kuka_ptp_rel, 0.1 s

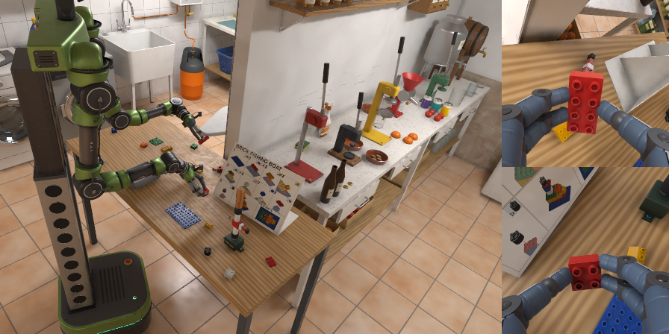R joints -14 -15 110 8 -44 114, 510 -167 121, 54 -37 -76, -48 -87 8, 25, tips 0 -21 144, 12 21 146, -12 21 146. L joints 21 10 82 78 -90 64, 611 213 170, 51 -49 -71, -7 -85 53, 25, tips 0 19 144, 12 -23 146, -12 -23 146. Torso joints 816. Base. Camera 75 -1470 1259, 37 73 -58, 92 -38 12

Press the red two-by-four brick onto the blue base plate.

R: PTP_REL {A1 -0.08, A2 -0.09, A3 0.11, A4 -0.11, A5 0.02, A6 0.11}
R: GRIP(9.8)
L: PTP_REL {A1 0.06, A2 -0.09, A3 0.14, A4 0.03, A5 -0.06, A6 0.02}
L: GRIP(10.0)
SET_base({forward 2.7, left 10.8, turn_left -0.76})
